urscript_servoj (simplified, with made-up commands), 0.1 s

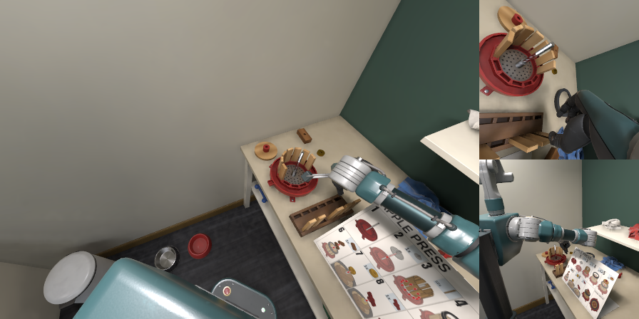R joints 62 45 -85 106 28 -79 51, 549 -176 182, -2 -40 -92, 98 15 -9, 18, tips 15 24 124, 15 70 125, 6 43 74, -10 40 66, -21 39 60. Torso joints 849. Base. Camera 123 25 762, 55 23 -80, 39 -92 0
servoj([1.0845, 0.7929, -1.4774, 1.8551, 0.4943, -1.3862, 0.8839])
rq_move(208)
set_thumb([0.015, 0.024, 0.124])
set_index([0.015, 0.070, 0.125])
set_middle([0.006, 0.043, 0.074])
set_ring([-0.010, 0.040, 0.066])
set_little([-0.021, 0.039, 0.060])
set_torso([0.849])
set_base([0.000, 0.000, 0.0000])

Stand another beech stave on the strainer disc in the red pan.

servoj([1.0688, 0.8625, -1.5093, 1.9023, 0.4785, -1.2722, 0.7659])
rq_move(209)
set_index([0.015, 0.069, 0.125])
set_little([-0.021, 0.039, 0.059])
set_base([0.000, 0.000, 0.0001])
